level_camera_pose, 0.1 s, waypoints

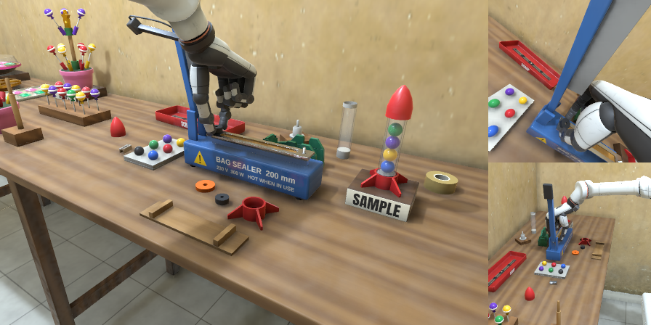R -56 238 715, 1 100 0, 54 0 84, 12, tips 22 41 177, 22 86 178, 9 63 99, -14 58 88, -31 57 80. Base. Camera 344, 0 42 91, 100 0 0
R486560429501600500554500584012t500500500i500500500m500500500r500500500l500500500 B500500500

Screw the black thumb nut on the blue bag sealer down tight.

R486560429500600500553500585015t489499500i510501500
